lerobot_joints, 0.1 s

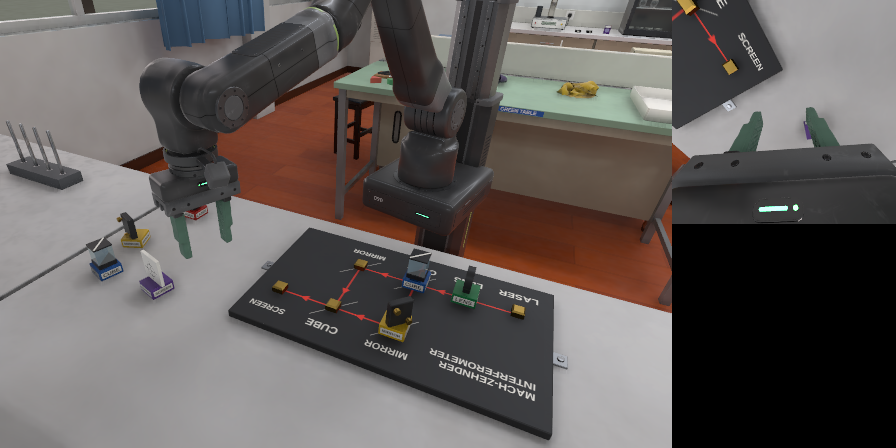R joints 0 53 54 0 73 -79, 705 -59 124, 0 1 -100, 98 -18 0, 56. Torso joints 417. Camera 1005 408 486, -68 -50 -53, -61 79 3
{"j1.pos": -0.4, "j2.pos": 52.6, "j3.pos": 53.7, "j4.pos": 0.4, "j5.pos": 73.5, "j6.pos": -79.4, "grip.pos": 51, "t1.pos": 416.7}

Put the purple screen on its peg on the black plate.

{"j1.pos": 3.6, "j2.pos": 56.4, "j3.pos": 46.9, "j4.pos": -0.1, "j5.pos": 76.5, "j6.pos": -86.8, "grip.pos": 51, "t1.pos": 416.6}
